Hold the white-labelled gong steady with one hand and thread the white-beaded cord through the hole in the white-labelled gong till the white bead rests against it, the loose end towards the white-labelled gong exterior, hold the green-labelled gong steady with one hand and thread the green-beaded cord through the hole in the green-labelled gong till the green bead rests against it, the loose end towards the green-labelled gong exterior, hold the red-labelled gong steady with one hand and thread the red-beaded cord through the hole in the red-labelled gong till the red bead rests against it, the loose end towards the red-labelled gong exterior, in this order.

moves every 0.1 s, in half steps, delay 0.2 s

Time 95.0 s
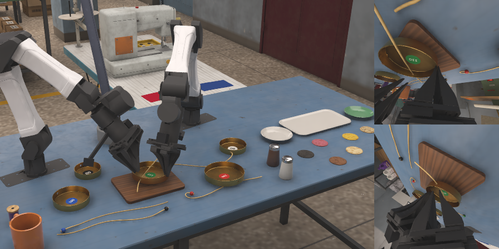C526 R465684559563578499438551559012 L488692562479589460588499452002

R498506470568514517510
R504508478556510514500
R504508485541508509500
R502504492523504507500
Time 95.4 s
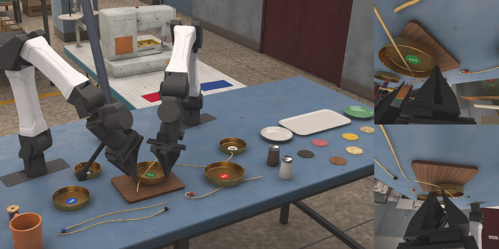C526 R464685553556577529441513579024 L488692562479589460588499452002

R501502496510502503500
hold
hold
R503502497497488503500
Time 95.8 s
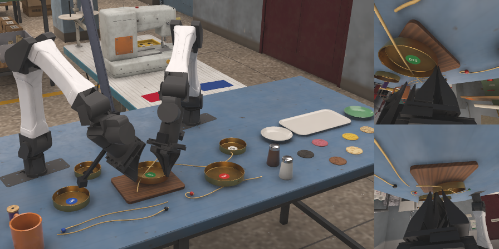C526 R464686551555574538443500582024 L488692562479589460588499452002

R506504493496474505500
R508506486495454509500
R511508484495440509500
R511508482500432508500
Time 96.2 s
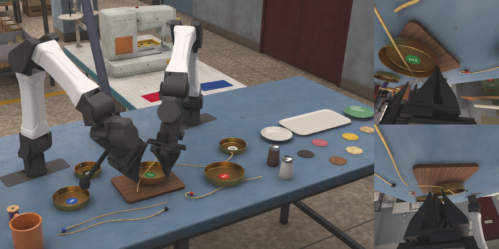C526 R465686550549576542434500575024 L488692562479589460588499452002

R512508480505434505500
R511512484508444502500
R509516490508456500500
R505518495504474499500
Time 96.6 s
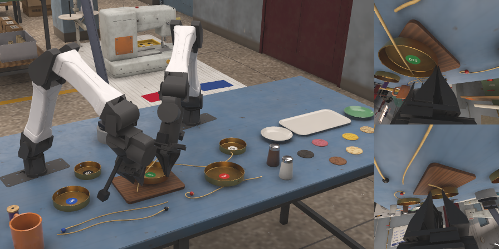C526 R467688546523578558409496541024 L488692562479589460588499452002

R503516497502486501496
R501510498
R501504498500498500480
R500502500500500500500
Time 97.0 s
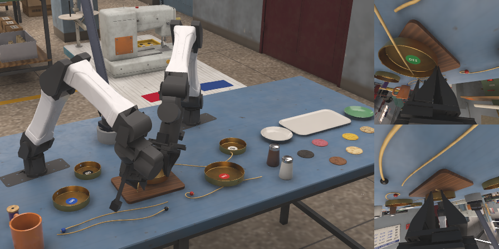C526 R468691546514576564403496526020 L488692562479589460588499452002

hold
hold
hold
hold
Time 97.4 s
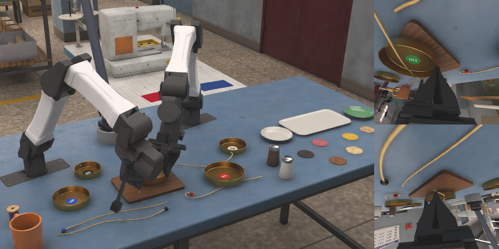C526 R468691546514576564403496526000 L488692562479589460588499452002

R492498500499504502500 L496498493
R482496499499508502500 L496502493
R469490498498512501500 L496504493
R459486497495516503500 L496504493
R451482499493524504500
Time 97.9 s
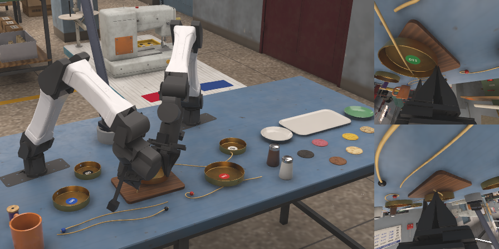C526 R466690546515576563404495529000 L488693562479589460588499452002

R446478501493530504500
R435472502490542506500
R425468502487552509500
R416468495487560511500
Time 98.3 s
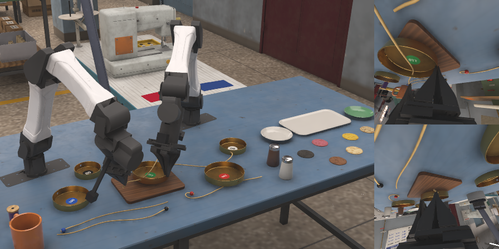C526 R456687546523579557410494544000 L488693562479589460588499452002

R415474486487564511500
R414482474485564510500
R410490464485562510500
R413496461487556511500
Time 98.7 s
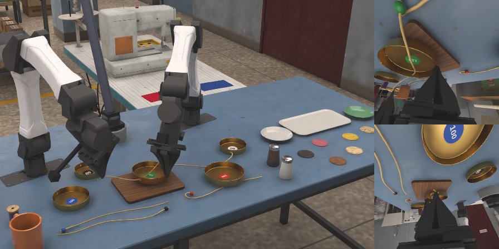C526 R441681544536585537435495576000 L488693562479589460588499452002

R422500461490550507500
R427504463492538506500
R434508467495524505500
R437510472
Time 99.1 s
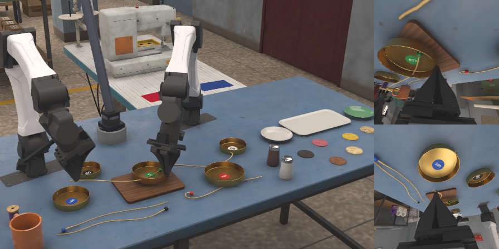C526 R426680537541590516465499594000 L488693562479589460588499452002

R442510475
R453508481
R466508486
R481504493
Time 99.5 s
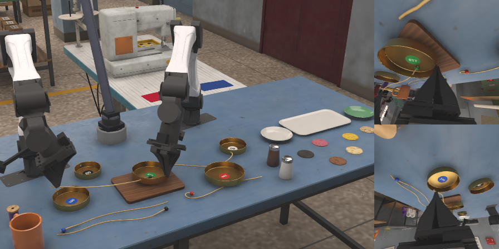C526 R414682531540591511472500596000 L488693562479589460588499452002

R492502498
hold
R502500501501500498500
hold
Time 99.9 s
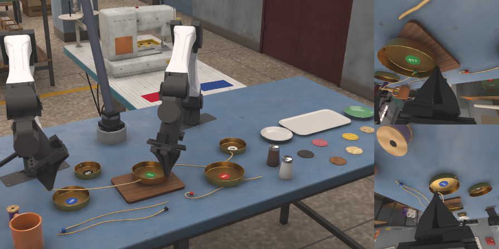C526 R410683530540591512472500596000 L488693562479589460588499452002

hold
hold
R498506499
R494512498
R491520495500500500500
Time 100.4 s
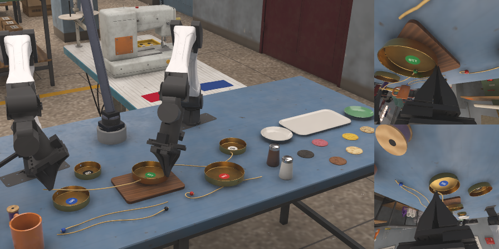C526 R411683530540591512472500596000 L488693562479589460588499452002

R489526495
R487528494
R487526496
R489522495
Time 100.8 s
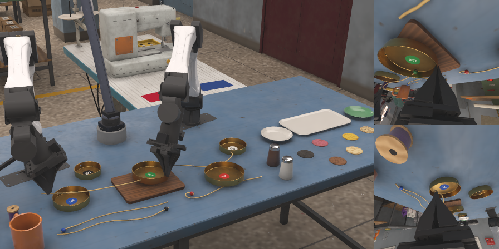C526 R409686529540591512472500596000 L488693562479589460588499452002

R491518495
R497510497
R500504500500500500514
R502502501
